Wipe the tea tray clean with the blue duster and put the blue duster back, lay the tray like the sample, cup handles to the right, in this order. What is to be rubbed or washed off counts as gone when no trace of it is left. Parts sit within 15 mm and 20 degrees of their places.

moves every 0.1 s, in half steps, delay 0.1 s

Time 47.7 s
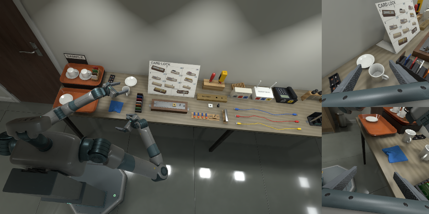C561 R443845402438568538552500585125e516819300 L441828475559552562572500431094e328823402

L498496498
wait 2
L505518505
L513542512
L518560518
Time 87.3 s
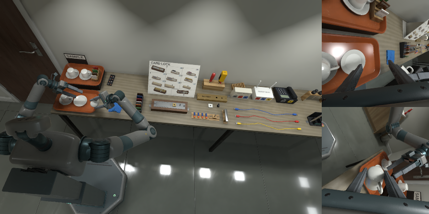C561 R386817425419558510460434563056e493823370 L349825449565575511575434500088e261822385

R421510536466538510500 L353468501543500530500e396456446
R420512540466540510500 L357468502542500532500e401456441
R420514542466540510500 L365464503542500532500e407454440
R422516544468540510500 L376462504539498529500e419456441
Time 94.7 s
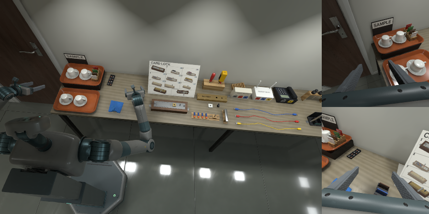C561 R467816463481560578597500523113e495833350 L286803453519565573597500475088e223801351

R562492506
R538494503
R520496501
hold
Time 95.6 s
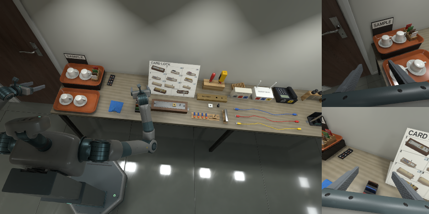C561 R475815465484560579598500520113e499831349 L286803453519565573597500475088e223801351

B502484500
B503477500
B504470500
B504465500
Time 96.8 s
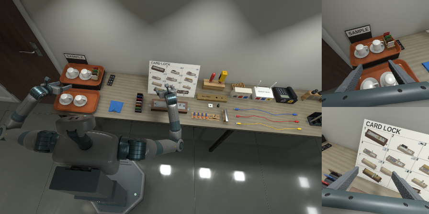C561 R531815468484560579598500520113e554831352 L342802457519565573597500475088e279801355

B509428500
B509427499
B510426499
B510426500
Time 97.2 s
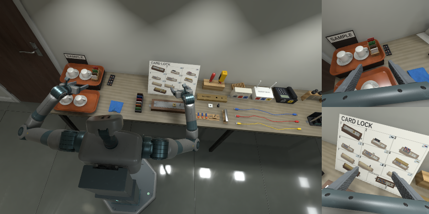C561 R563815470484560579598500520113e586831354 L374803459519565573597500475088e310801357

B510426500
B509427500
B509429499
B508432500
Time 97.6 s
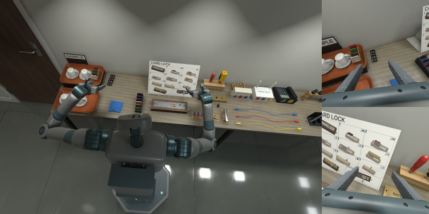C561 R594815472484560579598500520113e617831356 L405803461519565573597500475088e341801359

B508434500
B508437500
B508441499
B507446499
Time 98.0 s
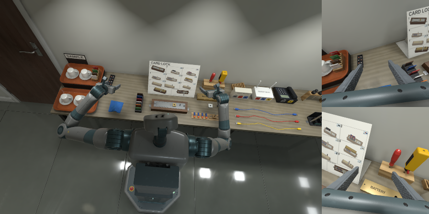C561 R622815473484560579598500520113e644831358 L433802463519565573597500474088e369801361

B506450500
B506455500
B505461500
B504468500
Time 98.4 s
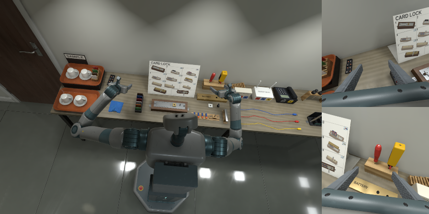C561 R642815474484559579598500520113e664831359 L453802464519565573597500474088e388801362

B503474500
B503480500
B502486500
B501493500
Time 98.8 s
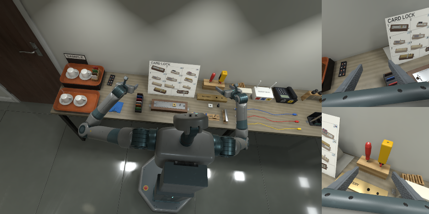C561 R651815475484559579598500520113e673831359 L462802465519565573597500474088e397801362

hold
hold
hold
hold
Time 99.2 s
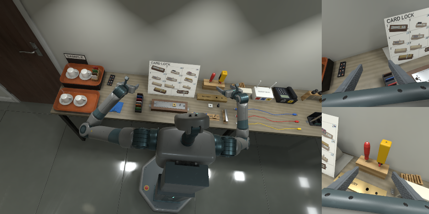C561 R651815475484560579598500520113e673831359 L462803465520565573597500474088e398801362

hold
R515498506
R529496514500502500500
R548494522496504500500
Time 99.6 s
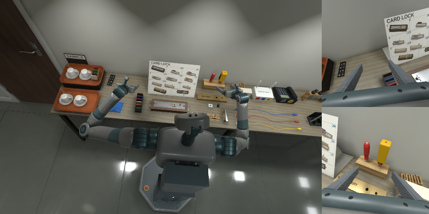C561 R652815476484560579598500519113e674830360 L462803465519565573597500474088e398801362

R563494528490506499500
R586492535480510498500
R608492540470512496500
R624490543466512496500e537412579
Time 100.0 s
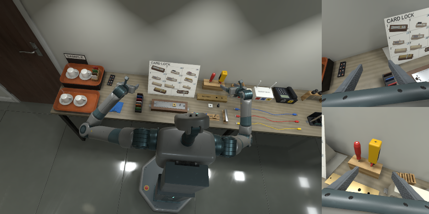C561 R664814481488566574599501515113e679823366 L462803465519565573597500474088e398801362

R630492544464512496500e532408581
R628498544466510498500e525410578
R626506544468508496500e517412575
R608514540474506497500
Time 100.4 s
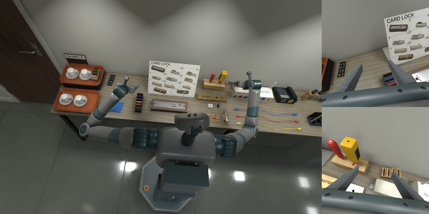C561 R684814489493579561599501510113e683809378 L462803465519565573597500474088e398801362

R589520533478506497500
R569528527482506496500
R555534525484504496500
R545552528482504496500
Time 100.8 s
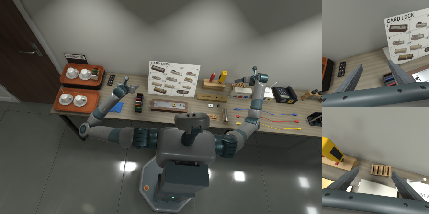C561 R697818494495586551600501507113e684800386 L462803465519565573597500474088e398801362

R537564529482504496500
R525564523484504498500
R516552516488502497500
R509532509
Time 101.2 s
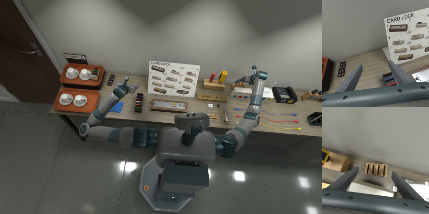C561 R701828498497590543600501506113e681796392 L462803465519565573597500474088e398801362

hold
hold
hold
R498498498
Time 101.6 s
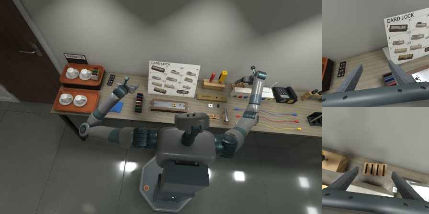C561 R702830499498591542600500506113e680796393 L462803465519565573597500474088e398801362

hold
R498500498500500500513
R500518504
R501540512
R499566522
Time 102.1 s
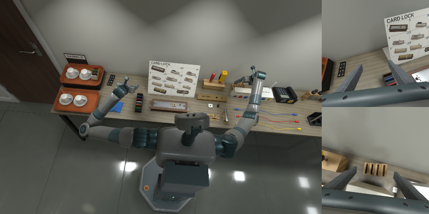C561 R702831499498591542600500506126e680796393 L462803465519565573597500474088e398801362

R499580526e467514524
R499582524
R497578522
R498564518
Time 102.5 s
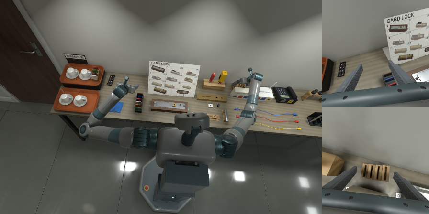C561 R702844504497591542600500506126e675798396 L462803465519565573597500474088e398801362

R498550514
R499530508
R500516502
hold
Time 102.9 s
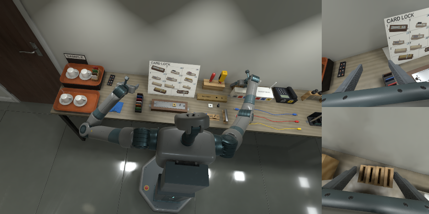C561 R702852506498591542600500506126e673798398 L462803465519565573597500474088e398801362

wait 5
R498498498
hold
hold
R498496498500500500460
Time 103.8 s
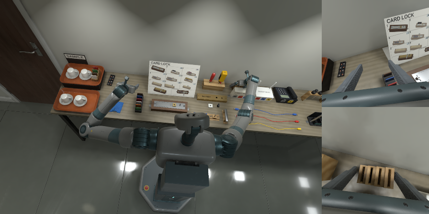C561 R701852506498591542600500506126e673799398 L462803465519565573597500474088e398801362

R498496498500500500460
R498496498500500500460
R498498498500500500490
R498488498500500500490
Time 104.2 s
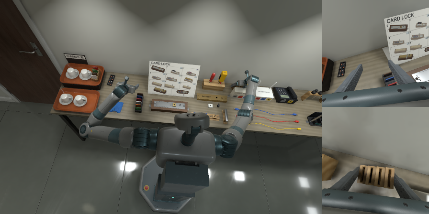C561 R701852506498591542600500506103e673799398 L462803465519565573597500474088e398801362

R500470498500500500490
R501442494
R501412488
R500388480e521474496
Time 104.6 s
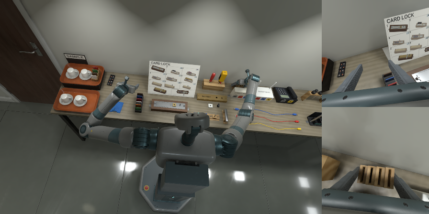C561 R701846506498591542600500505103e675797398 L462803465519565573597500474088e398801362

R501370476e522466499
R501366472e522462501
R506372470500502502500e520462498
R514394455500504502500
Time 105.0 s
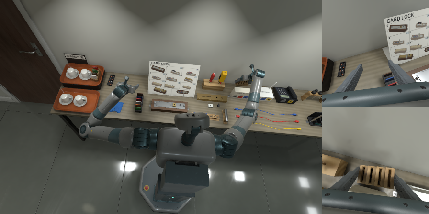C561 R702826502498591542600500505103e679792396 L462802465519565573597500474088e398801362

R528418433
R540442406
R549462383500498500500
R549480367500496500500e563528399
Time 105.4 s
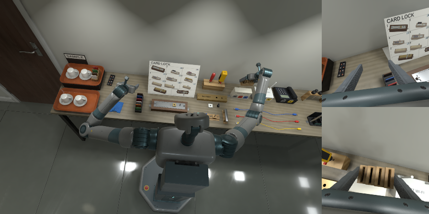C561 R707815490499591542600500504103e686792388 L462803465520565573597500474088e398801362

R542494358500492500500e560534387
R527508362498490500500e550538385
R507518374498488500500e544532387
R490526398498488500500e541518394
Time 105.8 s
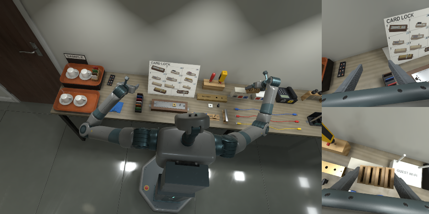C561 R712816469497590543600499508103e695798370 L462802465519565573597500474088e398801362

R479528423498488502500e533510413
R461534443498486502500e520514432
R437542454500484502500e505528446
R416552463500484502500
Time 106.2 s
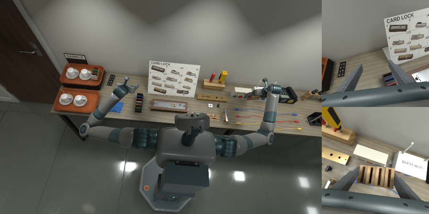C561 R707821459494591542599500515103e699800357 L462802465519565573597500474088e398801362

R402556474500486500500
R407550485500488500500
R427536491
R452522496
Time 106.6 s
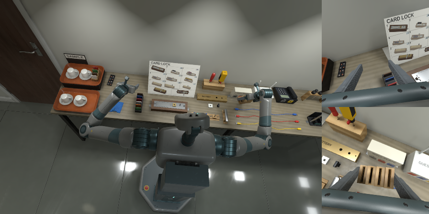C561 R693829456491591541598499521103e697807352 L462803465519565573597500474088e398801362

R474510497500498502500
hold
hold
hold
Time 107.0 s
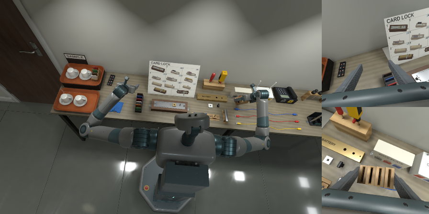C561 R690831456490591541597500522103e696808352 L462803465519565573597500474088e398801362

hold
B500502500
B498507500
B495514500
R496494498 B493521500
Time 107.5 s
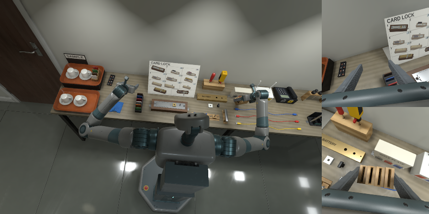C561 R688831455490591541597501522103e693808352 L460802464519566573597500474088e395801362

B491529500
B488536501
B486542501
B485547500
